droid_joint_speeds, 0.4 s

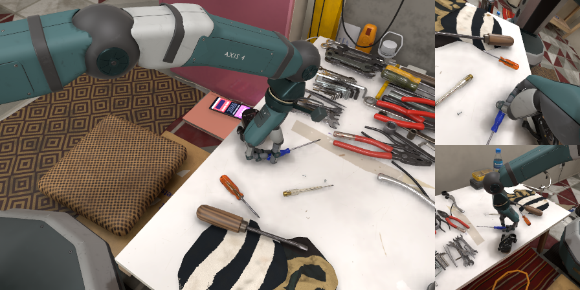R joints 31 82 36 80 -170, 588 -342 412, 22 -25 -94, -73 60 -33, 0, tips 29 47 121, 18 60 107, 4 49 122. Torso joints 286. Camera 80 -556 1086, 53 37 -76, 58 -82 0

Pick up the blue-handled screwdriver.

[0.00, 0.00, 0.00, 0.00, 0.00, 1.00, 0.001, -0.001, -0.003, 0.000, 0.000, 0.000, 0.000, 0.000, 0.000, 0.000]
